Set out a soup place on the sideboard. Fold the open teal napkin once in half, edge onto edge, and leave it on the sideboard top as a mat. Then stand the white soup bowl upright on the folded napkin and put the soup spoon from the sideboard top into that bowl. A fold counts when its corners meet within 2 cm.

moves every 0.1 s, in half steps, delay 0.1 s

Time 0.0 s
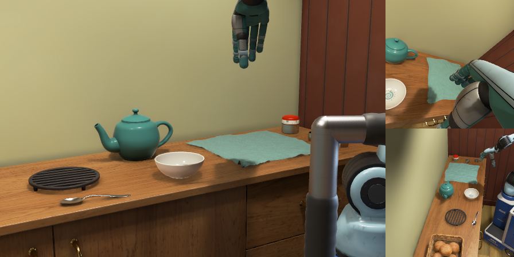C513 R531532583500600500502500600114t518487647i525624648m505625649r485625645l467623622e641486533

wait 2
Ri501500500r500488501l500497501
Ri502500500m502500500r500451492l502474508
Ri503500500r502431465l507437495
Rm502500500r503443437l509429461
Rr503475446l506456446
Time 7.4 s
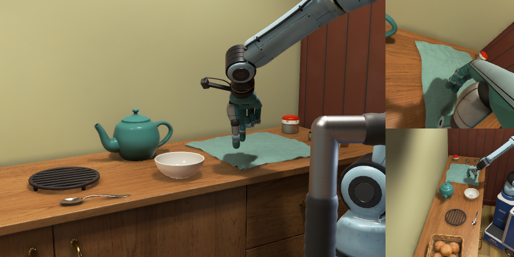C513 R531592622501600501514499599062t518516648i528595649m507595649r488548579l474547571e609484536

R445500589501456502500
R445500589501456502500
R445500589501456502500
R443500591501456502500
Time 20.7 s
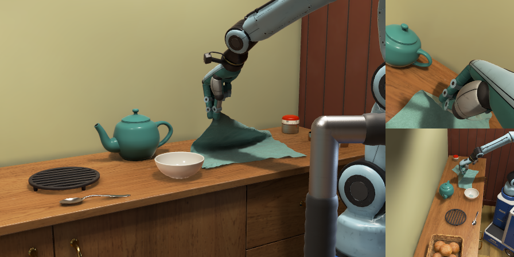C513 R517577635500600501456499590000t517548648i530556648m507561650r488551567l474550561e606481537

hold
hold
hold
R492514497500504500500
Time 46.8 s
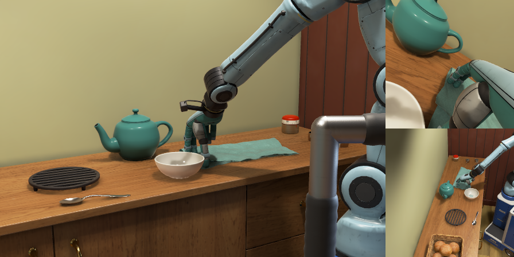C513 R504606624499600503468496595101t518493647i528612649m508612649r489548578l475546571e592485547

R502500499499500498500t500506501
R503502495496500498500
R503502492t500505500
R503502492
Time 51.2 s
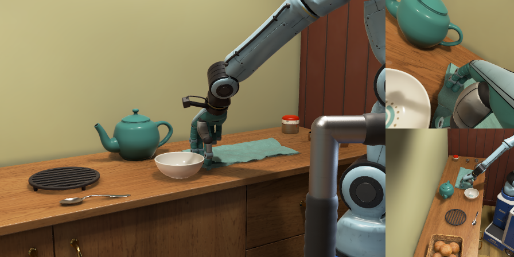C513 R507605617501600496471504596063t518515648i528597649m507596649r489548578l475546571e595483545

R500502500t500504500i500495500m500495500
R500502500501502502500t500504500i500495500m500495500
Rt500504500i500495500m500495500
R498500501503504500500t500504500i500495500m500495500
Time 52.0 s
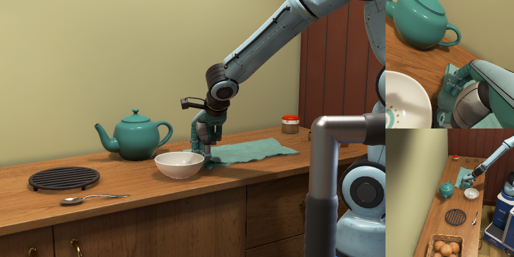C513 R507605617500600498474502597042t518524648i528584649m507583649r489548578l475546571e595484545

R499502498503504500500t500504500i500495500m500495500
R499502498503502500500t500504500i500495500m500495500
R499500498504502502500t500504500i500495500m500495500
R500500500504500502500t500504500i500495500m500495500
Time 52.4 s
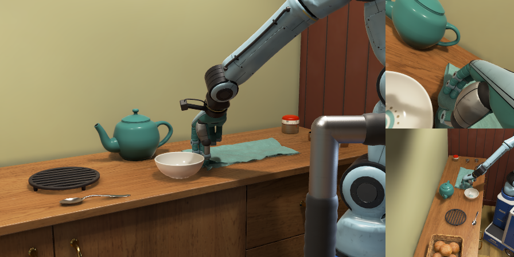C513 R507605617500600500476500597030t518529648i528577649m507577649r489548578l475546571e595484545

R500500500504500502500t500504500i500495500m500495500
R500500500504500502500t500504500i500495500m500495500
R502500499504500502500t500505500i500495500m500495500
R502500499504500502500t500505500i500494500m500495500
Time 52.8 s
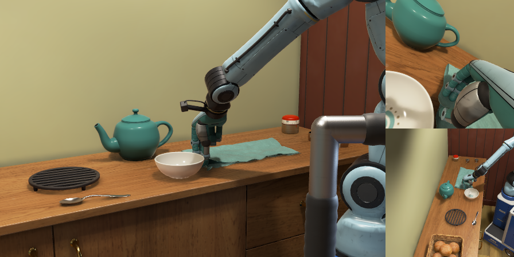C513 R507605617499600502476498597019t518534648i528571649m507571649r489548578l475546571e596485544

R502500499506500500500t500505500i500494500m500495500
R499500498506500500500t500505500i500494500m500495500
R499500498506500500500t500505500i500494500m500495500
R500500497507500502500t500505500i500494499m500495500
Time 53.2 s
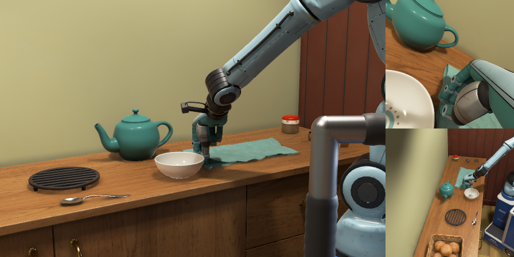C513 R507605617499600505476495597006t518540648i529564650m507564649r489548578l475546571e596485544

R502500499508500503500t500505500i499494499m500494500
R502500499507500502500t500505500
R500500500506500500500t500505500
R500500500t500507500
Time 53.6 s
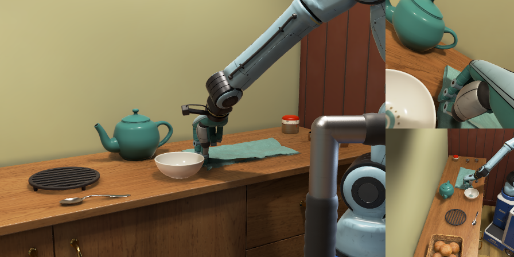C513 R507606617497600509476490597000t518544649i528558649m507558650r489548578l475546571e597486543

R500498500t501509497i499496498m500495497
R501492502497500500500t502522492i497490496m499489494r500501497l500501498
R503480503492500499500t504534485i495485494m498484490r500500496l501500497
R502468506487500498500t504537483i495485493m497483489l501501497
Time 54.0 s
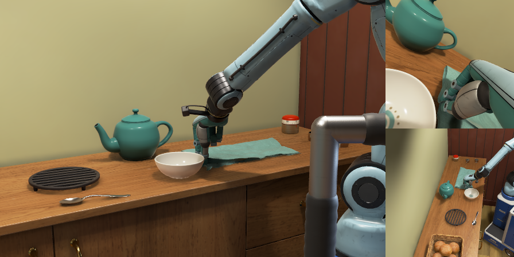C513 R507605617498599510476489597000t518545649i528556648m508558650r489548578l475547570e597486543

R502464506486500496500r500500497l501501497
R502466506486500496500m498484490r500500497l501501497
R501472504489500496500r499500497l500500497
R500482503r499501497l500500497
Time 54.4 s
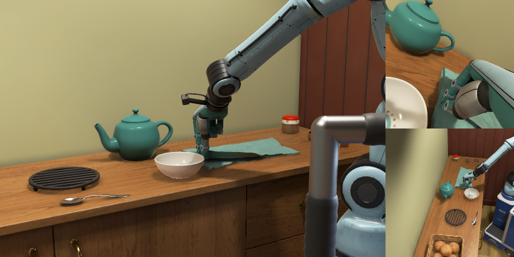C513 R508599618499600502476498597000t517547648i526557649m508558649r489548572l475548565e599483543

Rr500501497
Rr500501497l500501497
Rr500501497
hold
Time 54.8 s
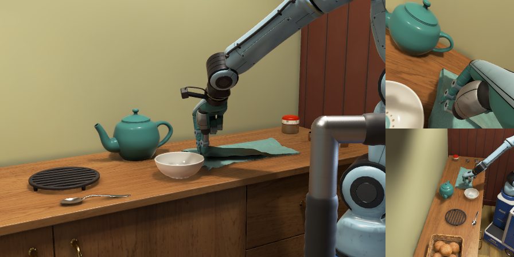C513 R508598618500600500476500597000t517547648i526557649m508558649r488549569l475548562e599483543

Rr499502499l500501499
hold
Rr500502499
R501492507500498500500r500501499
R501476517
R502460530500496500500
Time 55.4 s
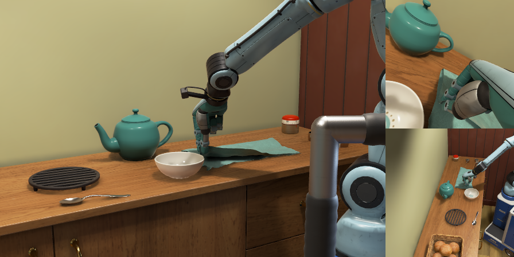C513 R508597618500600500476500597000t517547648i526557649m508558650r488551567l474550561e599483543

R500446540500494500500
R501440538500492500500
R503440531500492500500
R505444522500494500500
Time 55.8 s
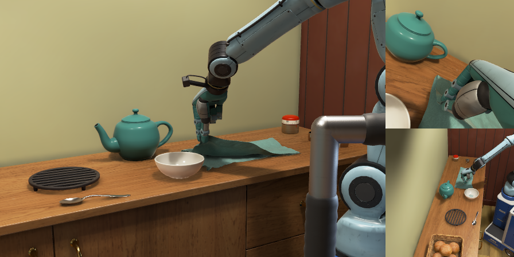C513 R508589624500600500473500596000t517547648i526557649m508558650r488551567l474550560e600482542

R506446513500494500500
R508450506
R508454501500496500500
R507466499500496500500
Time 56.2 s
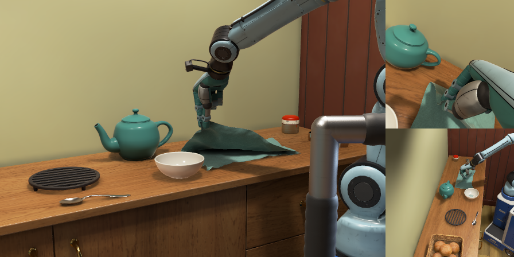C513 R509580627500600500469500595000t517547648i526557649m508558650r488551567l474550560e604481540

R504480499
hold
hold
hold
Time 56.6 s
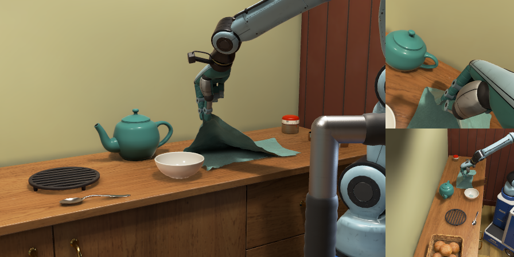C513 R510576626500600500468500595000t516547648i526557649m508558650r488551567l474550560e606481538

hold
hold
hold
hold
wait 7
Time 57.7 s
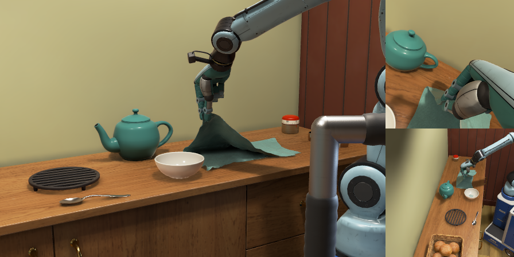C513 R510576626500600500468500595000t516547648i525557649m508559650r488551567l474550560e606481538

hold
hold
hold
hold
hold
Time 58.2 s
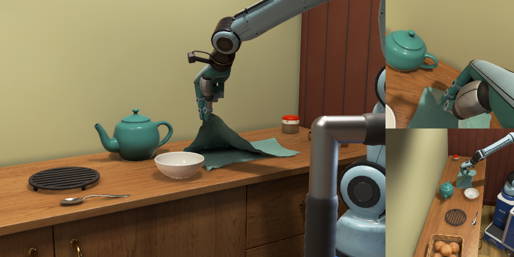C513 R510576626500600500468500595000t516547648i525557649m508559650r488551567l474550560e606481538

hold
hold
hold
hold
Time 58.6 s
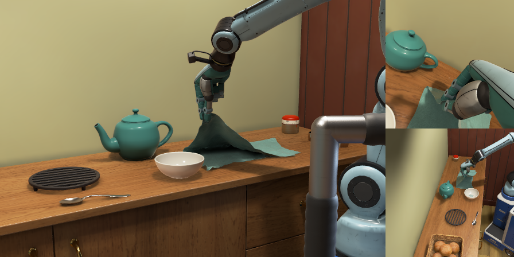C513 R510576626500600500468500595000t516547648i525557649m508559650r488551567l474550560e606481538

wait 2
R504506483
R507514468
R511526451500498500500
R510534444
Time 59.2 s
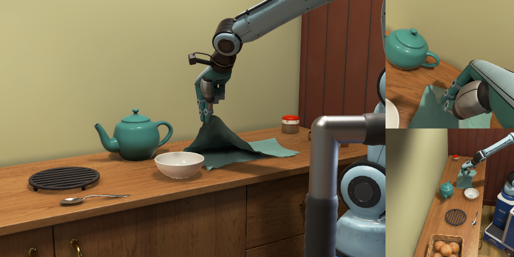C513 R510577623500600500468500595000t516547648i525557649m508559650r488551567l474550560e607481538

R509544445
R507552449500498500500
R502558456
R502560462500496500500
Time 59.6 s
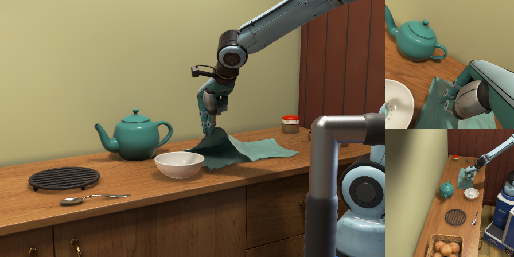C513 R512585614500600500467500594000t516547648i525557649m508559650r488551567l474550560e610482536

R501560470
R500556476
R499550483498498501500
R500546487
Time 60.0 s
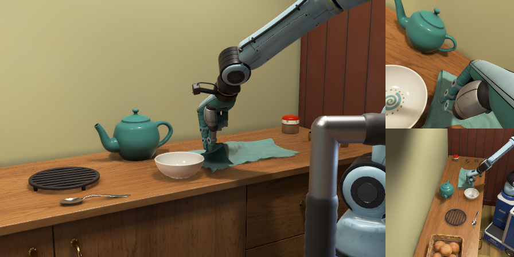C513 R512596609500600500465500594000t516547648i525557649m508559650r488551567l474550560e609483537

R498542491
R499538493
R498524494e484498509
hold
